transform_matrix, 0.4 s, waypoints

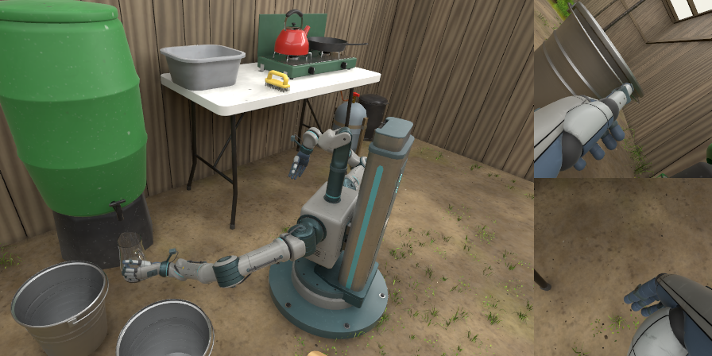R 356 -250 358, 0 70 -72, 40 -66 -64, 93, tips 15 -10 122, 21 103 119, 4 105 123, -13 105 119, -28 101 98. L 687 512 190, 99 -1 11, -1 -100 0, 0, tips 64 -96 80, 22 -69 105, 5 -71 111, -12 -66 106, -30 -60 92. Camera -266 1083 1205, 43 -74 -51, -85 -53 6
right matrix: 0.917 0.398 -0.001 0.356 0.286 -0.657 0.698 -0.250 0.277 -0.640 -0.716 0.358; gripper: 0.093; thumb: 0.015 -0.010 0.122; index: 0.021 0.103 0.119; middle: 0.004 0.105 0.123; ring: -0.013 0.105 0.119; little: -0.028 0.101 0.098
left matrix: -0.107 -0.014 0.994 0.687 0.000 -1.000 -0.014 0.512 0.994 -0.002 0.107 0.190; gripper: 0.000; thumb: 0.064 -0.096 0.080; index: 0.022 -0.069 0.105; middle: 0.005 -0.071 0.111; ring: -0.012 -0.066 0.106; little: -0.030 -0.060 0.092

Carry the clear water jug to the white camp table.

right matrix: 0.916 0.401 0.006 0.356 0.283 -0.656 0.699 -0.250 0.284 -0.639 -0.715 0.358
left matrix: -0.104 -0.008 0.995 0.695 0.001 -1.000 -0.008 0.494 0.995 0.001 0.104 0.158; thumb: 0.065 -0.096 0.079; index: 0.022 -0.069 0.106
